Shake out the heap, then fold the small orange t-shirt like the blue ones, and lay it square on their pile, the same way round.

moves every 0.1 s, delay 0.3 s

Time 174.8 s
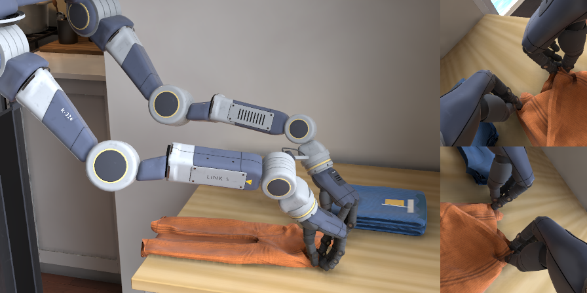C521 R549673540495600502594504534000t515538626i521551626m504547624r487547622l472549609e450614525 L559672564492599492420498559000t512449621i521453625m504447626r487453622l473451609e471613610

hold
hold
R497498497501503499500 L499496501499499499500
R496493493502505497500 L498491502499499497500
R495486490502506496500 L496487502499500497500
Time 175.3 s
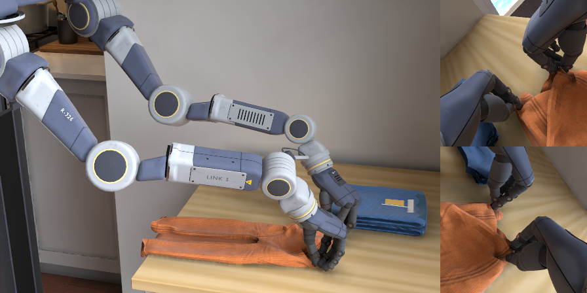C521 R549673539495600502594504534000t514539625i521552626m505545623r487547622l472549609e450614525 L559672564492599492420498559000t512449621i521453625m504447626r487453622l473451609e471613610

R495482488502506496500 L495485503499500497500
R496481490502506497500 L495483504499499497500
R496480493501506497500 L494483504499499497500
R493478496501506496500 L491481504498499497500
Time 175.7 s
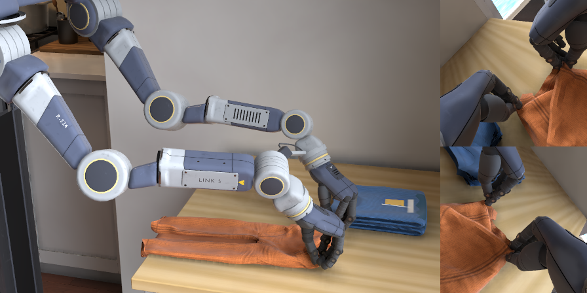C521 R548669536500600505596499526000t514540625i521552626m505545623r487547622l472549609e446618523 L559668565496600491419502559000t512449621i521453625m504447626r487453622l473451609e468616610

R488478499501505495500e486510495 L487479505497499496500
R483476501501505495500 L482476507498499496500
R478475503501505495500 L477475507498499496500e479513501
R476475505501505495500 L475475508497499496500
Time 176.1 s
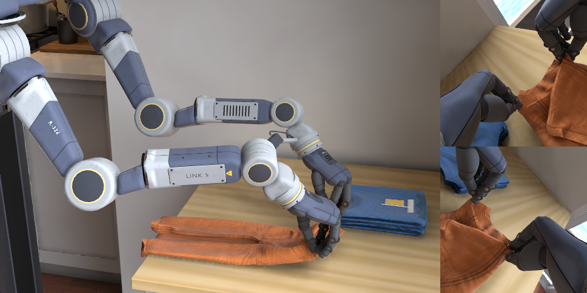C521 R546661533506600507598493517000t514540625i521552626m505545623r487547622l472549609e441621521 L556660566501599488418508557000t512449621i521453625m504447626r487453622l473451609e462620610

R476476505501504496500 L476476509497499496500
R479480504501504496500 L480480507498499496500
R484485503501505496500 L484485505498499496500
R491491502501503497500 L491491503
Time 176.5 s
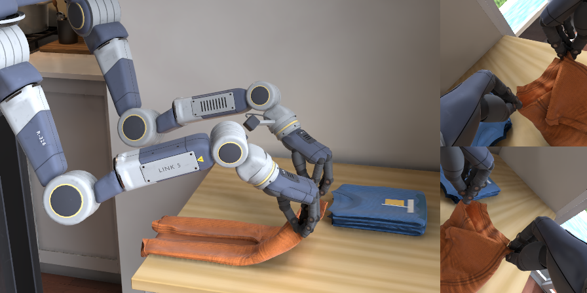C521 R538651534514599507598485511000t514540625i521552626m505545623r487547622l472549609e431628521 L548651569508599485418515556000t512449621i521453625m504447626r487453622l473451609e452627611

hold
hold
hold
hold
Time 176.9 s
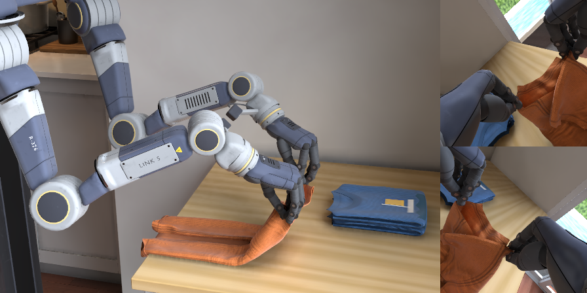C521 R531644535521598508598479504000t514540625i521552626m505545623r487547622l472549609e425632523 L541644571514598483418521554000t512449621i521453625m504447626r487453622l473451609e446631614

hold
hold
hold
hold
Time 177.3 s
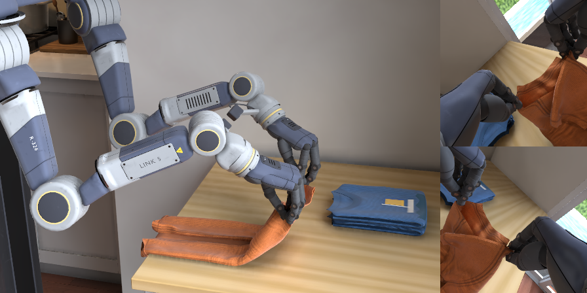C521 R531644535520598508598479505000t514540625i521552626m505545623r487547622l472549609e425632523 L542644571513598483418521554000t512449621i521453625m504447626r487453622l473451609e446630614

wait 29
R489495504500501497500 L488494504498499497500
R477489507499501494500 L476488507497498494500
R467484508499502492500 L466484510497498493500
R463483510499502492500 L461483511496498493500
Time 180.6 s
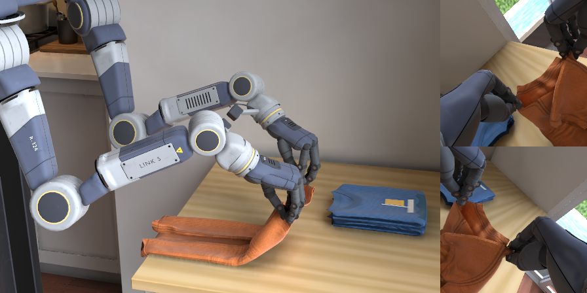C521 R531644535521597508598479504000t514540625i521552626m505545623r487547622l472549609e425632523 L541643571514597482418521554000t512449621i521453625m504447626r487453622l473451609e446630614

R462487510500501493500 L459486511496499493500
R461491511500501493500 L459491512497499494500i498514493
R461497511499502493500 L459497512497498494500
R460501511499502492500 L458501512496498493500
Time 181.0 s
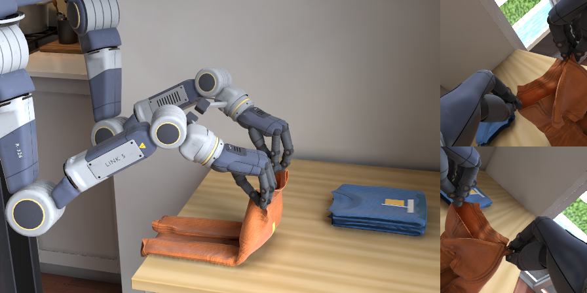C521 R517637539533594506594467502000t514540625i521552626m505545623r487547622l472549609e411638529 L526637575525594478420533550000t512449621i521453625m504447626r487453622l473451609e434637624

R458504512499502492500 L457505512496498493500
R457506512499502492500 L457507512497498493500
R460508512500501492500 L459508511497498493500
R463510511500501492500 L462510510496498493500
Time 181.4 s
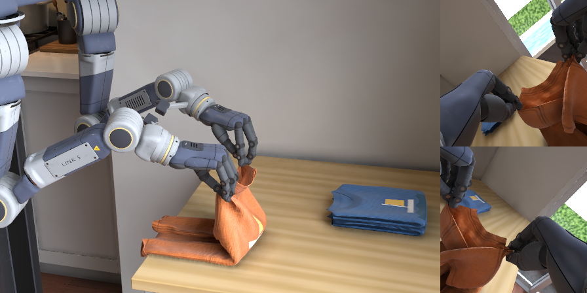C521 R502636543542590505591458500000t514540625i521552626m505545623r487547622l472549609e389640543 L511635580534590474422543546000t512449621i521454624m504447626r487453622l473451609e419640646

R466514508499502493500 L466514509496498493500e475476541
R469518507498503493500 L468518508497498494500
R472521507498503494500 L470522508498498494500
R474523506499502494500 L473523507498497494500e476482513
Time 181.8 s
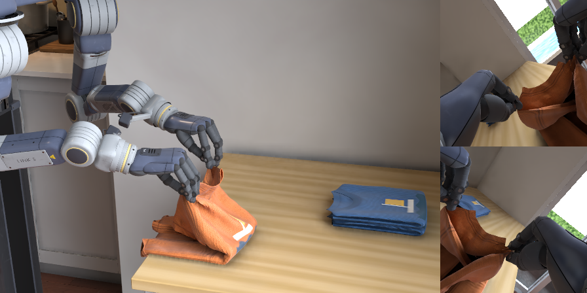C521 R483640548555584503584445498000t514540625i521552626m505545623r487547622l472549609e362629559 L491639585547583470427555540000t512449621i521454624m504447626r487453622l473451609e408632672

R478521505499502493500 L477522505498498494500e490487512
R483517503499503494500 L482518503498498494500
R490510502499502496500 L490510502498499496500
hold
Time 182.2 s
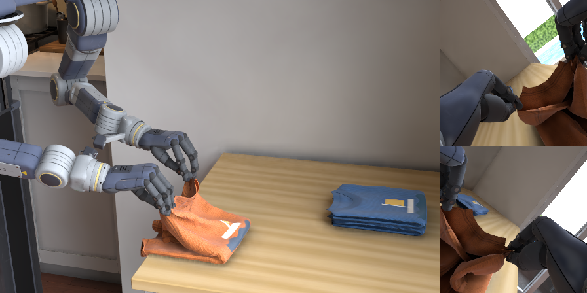C521 R471649551563578499578437497000t514540625i521552626m505545623r487547622l472549609e343617555 L478649588555578470431563536000t512449621i521454624m504447626r487453622l473451609e395623682

hold
hold
hold
hold
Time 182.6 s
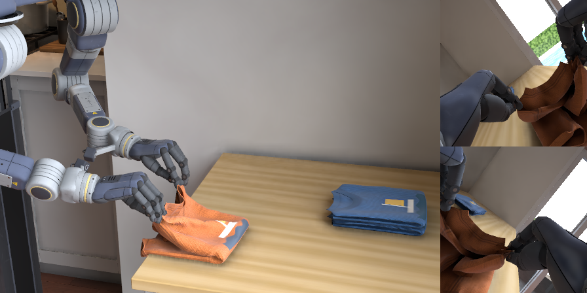C521 R467653552567574496574433496000t514540625i521552626m505545623r487547622l472549609e339613550 L475652589559574469434567534000t512449621i521454624m504447626r487453622l473451609e395621685

R500500500
R501500500
hold
hold
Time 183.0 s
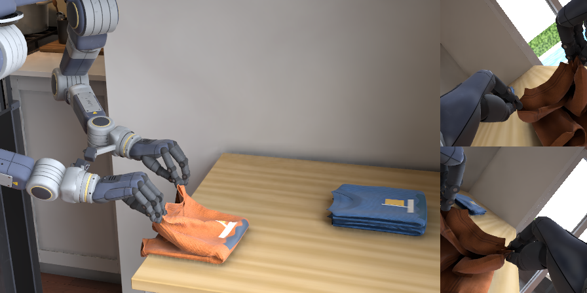C521 R467653552567574496574433496000t514540625i521552626m505545623r487547622l472549609e339613550 L475652589559574469434567534000t512449621i521454624m504447626r487453622l473451609e395621685

hold
hold
R500500499
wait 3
L500500500
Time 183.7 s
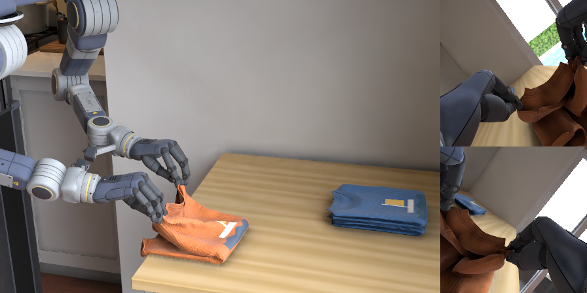C521 R467653552567574496574433496000t514540625i521552626m505545623r487547622l472549609e339613550 L475652589559574469434567534000t512449621i521454624m504447626r487453622l473451609e395621685

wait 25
R499501500
R496504501500500498500 L496504501500500498500
R493508502500500497500 L491509503499500497500
R490511503500500496500 L486512504498500497500
R488514503500500496500 L485514504498500497500
R488515502499500497500 L486514503498500496500
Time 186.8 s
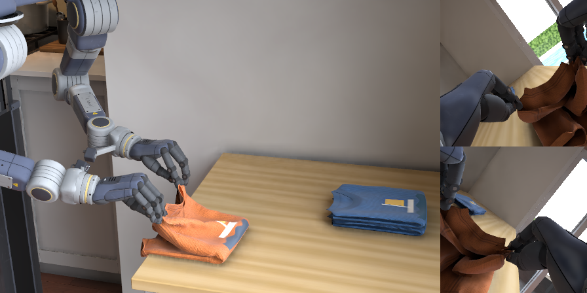C521 R467653552567574496574433496000t514540625i521552626m505545623r487547622l472549609e339613549 L475652589560574469434567534000t512449621i521454624m504447626r487453622l473451609e396620685

R490514502499500497500 L488513503498500496500
R493513501500500497500 L491513502
R495512501500500497500e503504490 L494513502499500498500
R496512501500500497500 L495512502499499497500
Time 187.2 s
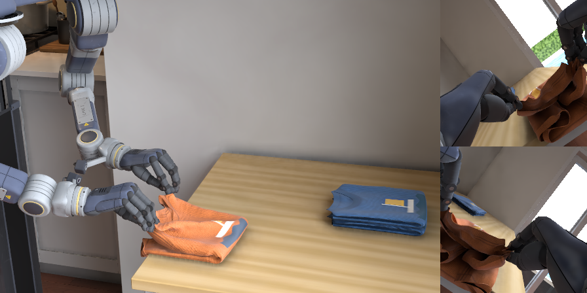C521 R462659553571570496570428496000t514540625i521552626m505545623r487547622l472549609e337612544 L469659591564569466439572532000t512449621i521454624m504447626r487453622l473451609e400620689

R496512501500500497500 L495511501499500497500
R497511501500500497500 L496511501499500498500
R497510501500500498500 L497511501499500498500
R497508500500500498500 L497508501499500498500
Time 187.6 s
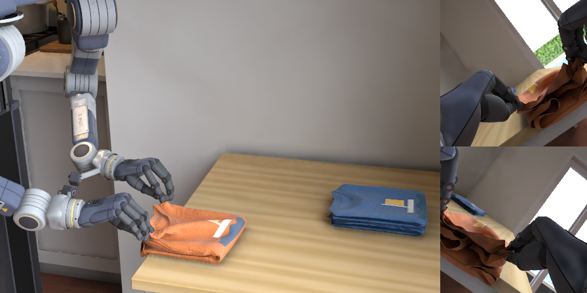C521 R460665553575566496566425496000t514540625i521552626m505545623r487547622l472549609e339614540 L465664592567566465442575530000t512449621i521454624m504447626r487453622l473451609e402621689

R498507500500500497500 L497506501499500498500
L498504500
hold
L500500500500500500500
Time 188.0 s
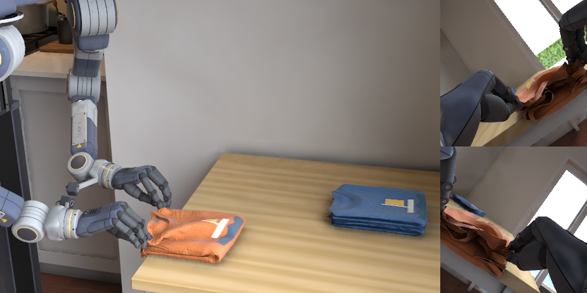C521 R458669554577564496563423496000t514540625i521552626m505545623r487547622l472549609e340615538 L464668592569563464444578529000t512449621i521454624m504447626r487453622l473451609e404622687

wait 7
R499501500t505531485i498480491m500498499 L499501500t506480489i498512494
Rt503521490i499488495m500503500r500505500l499505500 Lt505490495i499504498m501505497r500495500l499496500
R499501501t501502498i500502499m500510502r499514501l499510501 L498502500t504508501i500492501m500496498r500491500l499490500
R498501501t501490500i499510499m500515503r500515500l500515500 L498502501t503517503i501482503m500495498r500488500l499483501
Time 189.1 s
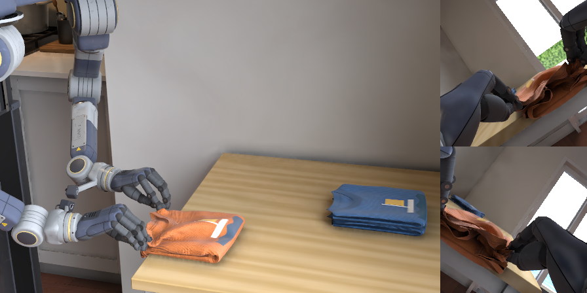C521 R458670554579562496562421496000t514540625i521552626m505545623r487547622l472549609e341616538 L464669592570562464445579528000t512449621i521454624m504447626r487453622l473451609e405623687

R498501501t501488500m500511502 L497501501t504521504i500482502m500494499l500488500
R497500501t501494501i500505500m500504501r501500499l501502499 L497501501t505522506i500485503m500498501r500496500l501498499
R495500501t500492500i500507500m500508500r500505500l500506500 L495500501t502517502i499489500m500492501r500492500l501495499
R492499502t500495500i500505500 L492499502t500507500i500495499
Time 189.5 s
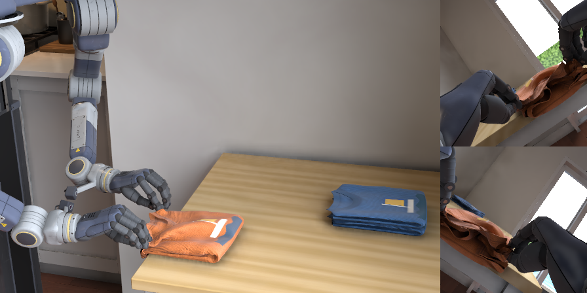C521 R458670554579562496562421496000t514540624i521556626m504554624r487559622l472559610e341616538 L463670592570562464445579528000t512449620i521453623m504443625r487445622l472441610e405623687

R489499503 L489499503i500497500r500494500e495497501
R487499504 L488499503t499500500
R487499504 L488499502
R488499504t500496500i500503500m500504500r500504500l500504500 L489499501t500503500i500497500m500497500r500496500l500497500
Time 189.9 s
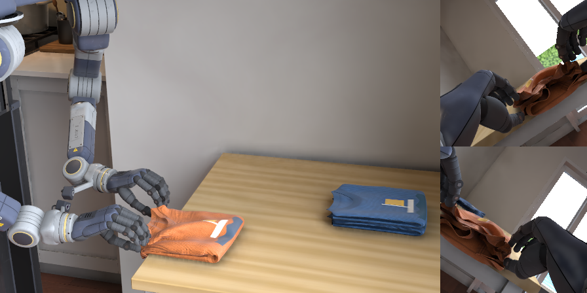C521 R455670554579562496562421496021t515529624i521565625m504564625r487565622l472567609e340615538 L460670593570562464445579528023t516473625i521434625m504435625r487435622l473432609e405623687

R488498504500499502500t500488500i500512500m500512500r500510500l500512500 L490499501501501501500t500511500i500488500m500488500r500490500l500488500
R489498505500499503500t500481500i500519500m500514500r500517500l500519500 L492499501501502503500t500519500i500481500m500483500r500483500l500481500
R490499506500498504500m500515500r500515500 L493498501502502504500m500486500r500485500
R491498506500498504500m500510500r500510500 L493498500502501504500m500491500r500490500
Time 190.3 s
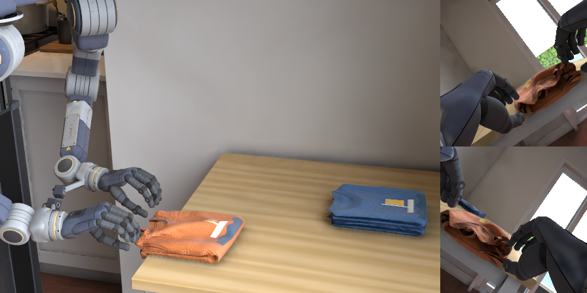C521 R450670556579562496562421496025t515527624i521567625m504567625r487567622l472570609e337612538 L455670594570562464445579528026t515474625i521433626m504433626r487432622l473430609e403621688

R491498506500498504500 L493499500502501503500
R492498506500498504500 L494498499502502503500
R494499505500498504500 L495498499502502503500
R495499503500499503500 L496499500502502503500
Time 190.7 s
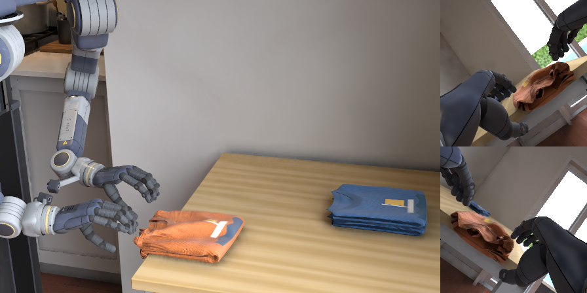C521 R445669558575566497566424498060t515509624i521585626m504583625r487584622l472588610e334607538 L452669594566565464443576531060t515491625i521415626m504416626r487416622l473412609e402619690

R497500502500499502500 L498499500501501502500
hold
hold
hold
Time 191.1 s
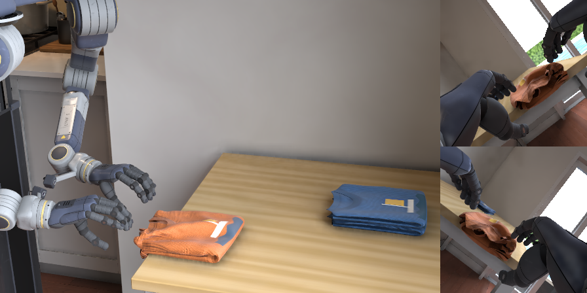C521 R442669561571570499570429500064t515507624i521586625m504586625r487586622l472589609e332604538 L449669594562570464440571536064t515493625i521414626m504414626r487413622l473411609e401617692

hold
R503502500500499497500t500496500i500504500m500504500r500504500l500503499 L503503500498501497500t500504500i500495500m500496500r500495500l500498500
R505504501501498493500t500488500i500512500m500512500r500512500l500509496 L505505499496502494500t500510500i500490500m500490500r500490500l500494498
R507505502501498491500t500488500m500512500r500512500 L507506497495502493500l500493498
R508506502500498491500i500508500l500507497 L507507496495502493500l499494498
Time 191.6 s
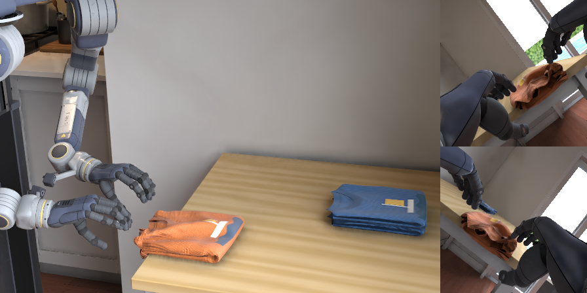C521 R441669561571570500570429500064t515507624i521586625m504586625r487587622l472589609e331603537 L449669594562570464440571535064t515493625i521414626m504413626r487413622l473411609e401617692

R509507503500498492500l500506497 L509507496496502493500
R510507503500498492500 L509507496496502493500
R511506502500498492500 L510507496496502493500
R511505502500498492500 L510506495496502494500
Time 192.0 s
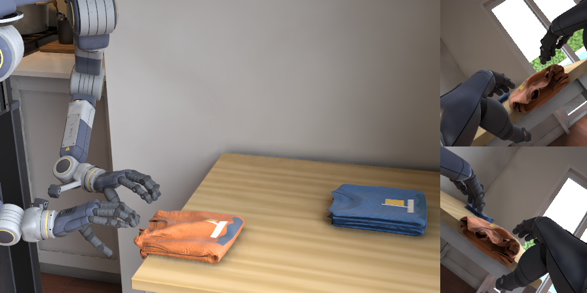C521 R445671562580560503560420502089t515495624i521599626m504599625r487599622l472596606e336610534 L452671592567560457449580532083t515503625i521404626m503404626r487404622l472404606e406621690

R512503501 L511504495497501496500
R513502500 L512502495
R514501500 L512501494
R515501500 L513501494
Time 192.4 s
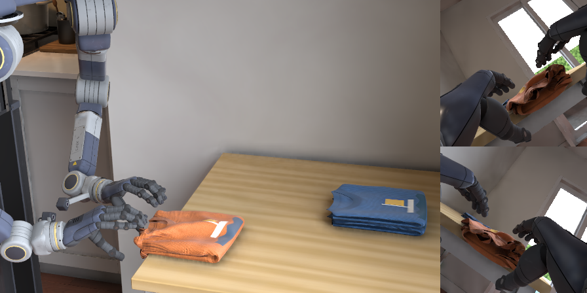C521 R449673563586551505551414503089t515495624i521599626m504599625r487599622l473596606e343618533 L456674591571551452458586529084t515503625i521404626m503404626r487403622l472403606e410625686

R515501499 L514502493
R515502498 L514501494e499503495
R515501498 L513501494
R513501499 L512501494
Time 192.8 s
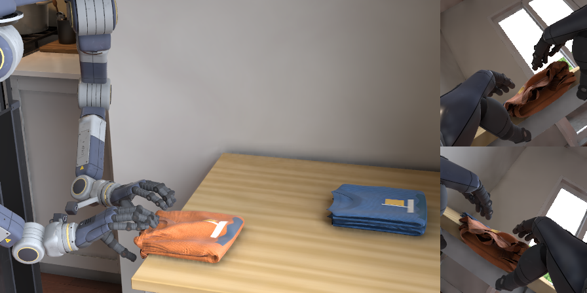C521 R457673563586550505550414503089t515495624i521599626m504599625r487599622l473596606e346621534 L463675588572550451459587528084t515503625i521404626m503404626r487403622l472403606e412627683

R511500499 L510500495
R509500499 L508500497
R505500500 L504500498
hold
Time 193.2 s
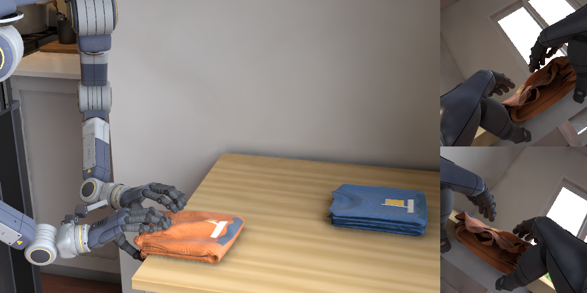C521 R463674563586550505550414503089t515495624i521599626m504599625r487599622l473596606e350624535 L468675585572550451459587528084t515503625i521404626m503404626r487403622l472403606e412629681

hold
hold
hold
hold
hold
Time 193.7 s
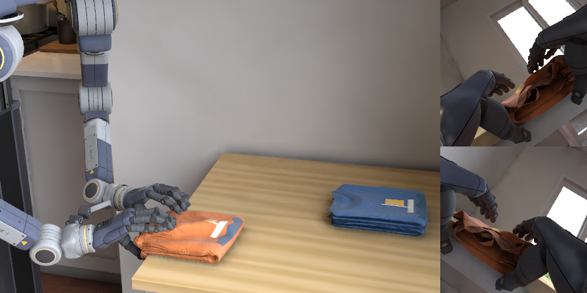C521 R465674563586551505550414503089t515495624i521599626m504599625r487599622l473596606e352625535 L470675584572550451459587528084t515503625i521404626m503404626r487403622l472403606e413629680

L499500501
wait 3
R500502500501500498500t500503501m500499500r500495500l499499501 L500503500499500498500t500498500r500502500l500501501
R499505500501500496500t501509501i500497500m500498500e509506496 L500505500498500497500t500492501i500503501m501502500r500504500l501504502
R499507501500499495500t500505500i500496500m500495500 L501506500497500496500t500497500i500502500m501500500
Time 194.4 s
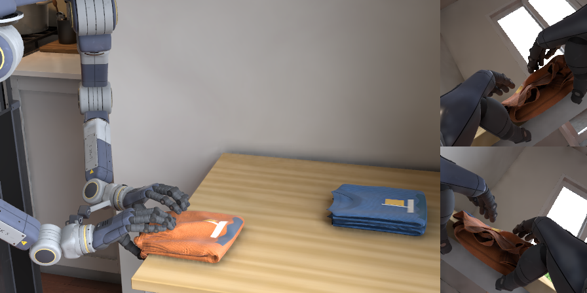C521 R465674563586551505550414503089t515495624i521599626m504599625r487599622l473596606e352625535 L470675584572550451459587528084t515503625i521404626m503404626r487403622l472403606e413629680

R500506501500500495500m500495500r500496500l500497501 L501505500497500496500t500492501i500504501m500502500r500504500l500503501
R499506501500500496500t500502499i500496500m500495500r500496500 L500505500498500497500t500501499i500499499m500503499r500502500l500502501
R499505501500500496500t500503500i500496500m500495500r500496500l500496501 L500505500498500497500t500499499i500501499m500504499r500504500l500504501
R499505500500500496500t500504500i500496500m500495500r500496500l500497501 L500505500497500496500t500500499i500506499m500505500r500504500l500503501
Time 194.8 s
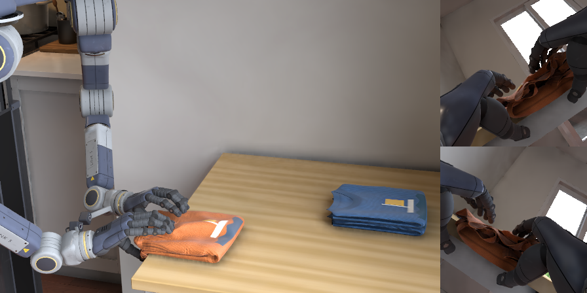C521 R465676563589545506545411503079t515501625i521596626m504596625r487594622l472595607e355627534 L470677584574544450463590525077t515498625i521407626m504405626r487407622l473406608e414631678

R499506500500500495500t500505500i500496500m500495500r500496500l500495501 L500505500497500496500t500496500i500504500m500505501r500504500l500504501
R499506501500500495500i500496500m500495500r500496500 L500506500498500496500t500495500i500505500m500505500r500504500
R499505500500500496500t500504500i500496500m500495500r500497500 L500505501498500497500i500504500m500505500l500502500
R498503498i500496500 L500503501t500494500i500504500m500501500r500504500l500503500
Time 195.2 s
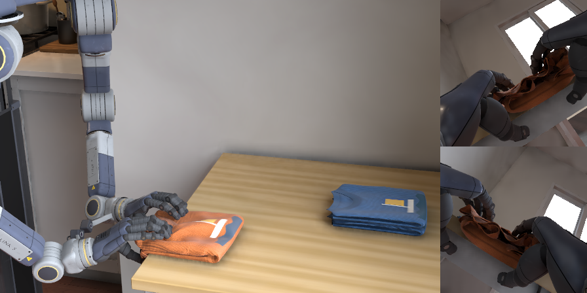C521 R465678563592539506539408503071t515504624i521591626m504590625r487589622l472590609e358630534 L470679584576538448468592521070t515496624i521411625m504410625r487412622l473410609e416633674

R498501496t500501500i500501500m499500500r500498500 L499501501500500499500t500499500m500502500r500501500l500501500
R497501495t500506500i500498500m500498500r500495500l500497500 L499500502t500493500i500504500m500503500r500505500l500504500
R497501494t500501500i500497500m500499500r500499500l500501500 Lt500501500i500501500m500502500r500499500l500499500
R497500494t500503500i500498500m500498500r500497500l500497500 L499500502
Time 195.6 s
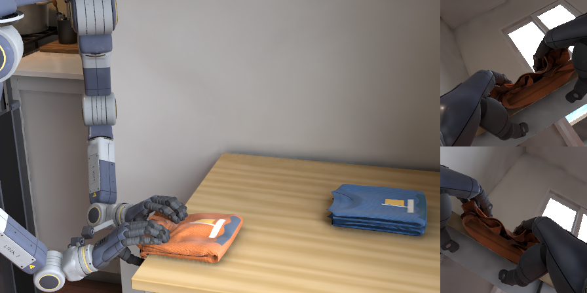C521 R464680563594535506534406503062t515509624i521587626m504585625r487586622l472587609e362632535 L471681585577534447471594519060t515490624i521415625m504414625r487416622l473414609e417634671

R497500495t500498500i500498500m499500500r500502500l500502500
R497500495 L499500502
R497500495l500502500
R497500495m501500500
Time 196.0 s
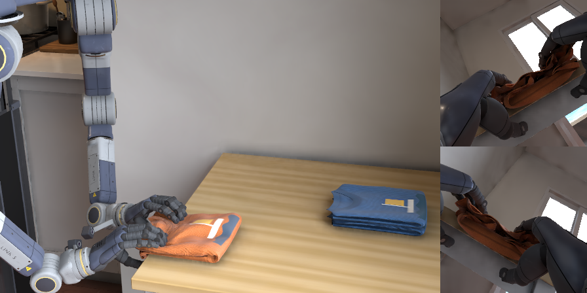C521 R463680560594535506535406503058t515511624i521585626m504584625r487583622l473584609e361631534 L470681585578534447472594519059t515490624i521416625m504416625r487415622l473413609e417634671

R497501495 L500500502
R498500496
Rm500499500
R500500500
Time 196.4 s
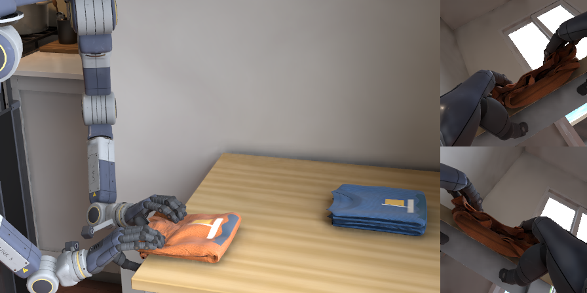C521 R462680558594535506535406503060t515510624i521585626m504585625r487585622l472587609e360630534 L470681586578534447472594519059t515490624i521416625m504416625r487415622l473413609e417634671

L499500500
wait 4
Rm499500500
hold
hold
R500501500 L500501500
R499502500t500501500r500495500l500495500 L499502500t500498500i500501500r500506500l500505500
R499500501t500507500i500497500m501498500 Lt500493500i500503500m500502500l500506500
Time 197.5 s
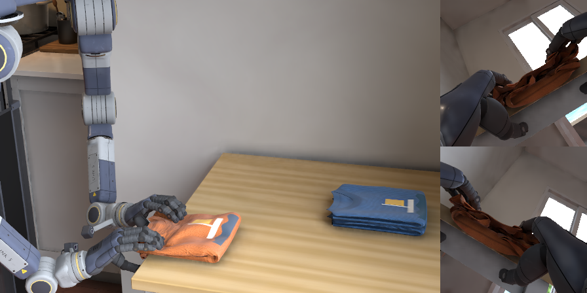C521 R462681557594535506535406503060t515510624i521585626m504585625r487585622l472587609e360630534 L470681586578534447472594519059t515490624i521416625m504416625r487415622l473413609e417634672

R499498501t500504500i500496500m501495500l500497500 L499499500t500496500i500505500m500505500r500503500l499503500
R498498500i500496500 L498497501t500493500m500503500r500503500l499502500
R498498500t500505500m500498500r500496500l500497500 L498497501t500499500i500501500
R499498500t500501500m500498500r500498500l500499500 L499498501t500498500i500502500m500502500r500504499l500503500
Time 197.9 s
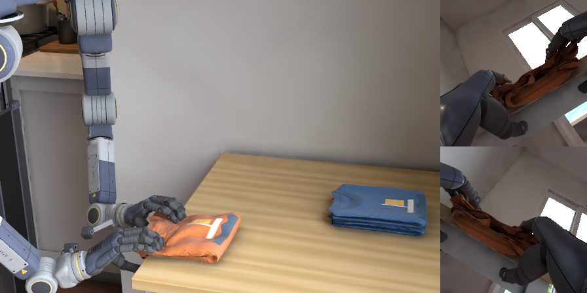C521 R462681557594535506535406503056t515513625i521583626m504584626r487581622l472582609e360630534 L470681586578534447472594519055t515486624i521416625m504416625r487420622l473419609e417634671

R499497501t500503500i500495500m500495500r500496500l500496500 L499498500t501490498i500506499m500504499r500503499l500503500
R499497501 L498497500t500498500i500505500m500505500r500502500l500502500
R499498500t500502500i500495500m500496500l500498500 Li500505500m500505500
Rt500506499i500497499m500498499r500496499l500496500 L499499501t500495500i500504500m500502500r500503500l500503500
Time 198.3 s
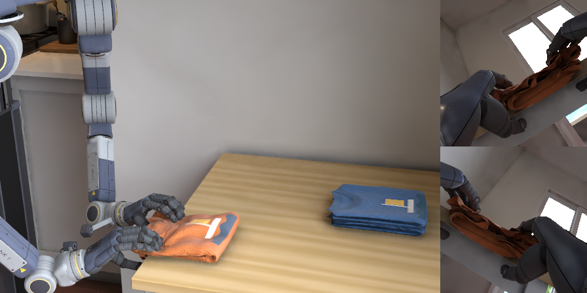C521 R461680557594535506535406503049t515516625i521581626m504581626r487579622l472580609e359630534 L469680586578534447472594519049t515483624i521419625m504419626r487423622l472421609e416634672

R499500500t500501500i500498500m500498500r500499499l501500500 Lt500502500i500502500m500502500r500501500l501500500
Ri500499500l500501500 Li500502500r500499500l500499500
Rr500501500 Lr500499500
hold
